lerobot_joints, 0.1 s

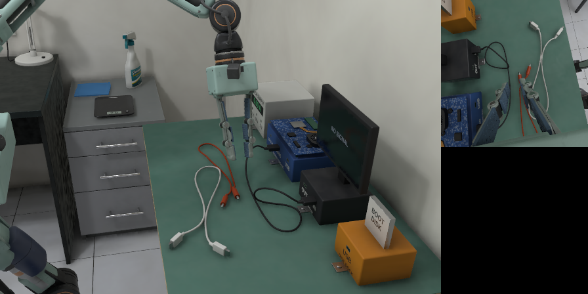R joints -36 50 -54 90 21 54 72, 578 -92 104, 1 -37 -93, -100 -3 0, 27. Torso joints 363. Base. Camera 272 -929 587, 26 84 -47, 96 -30 1
{"j1.pos": -35.9, "j2.pos": 50.3, "j3.pos": -53.8, "j4.pos": 90.1, "j5.pos": 21.0, "j6.pos": 53.6, "j7.pos": 71.7, "grip.pos": 19, "t1.pos": 363.1, "forward.pos": 0.0, "left.pos": 0.0, "turn_left.pos": 0.0}

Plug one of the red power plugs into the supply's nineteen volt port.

{"j1.pos": -35.6, "j2.pos": 53.0, "j3.pos": -56.2, "j4.pos": 88.7, "j5.pos": 23.2, "j6.pos": 57.7, "j7.pos": 77.8, "grip.pos": 19, "t1.pos": 363.6, "forward.pos": -0.1, "left.pos": 0.0, "turn_left.pos": 0.0}
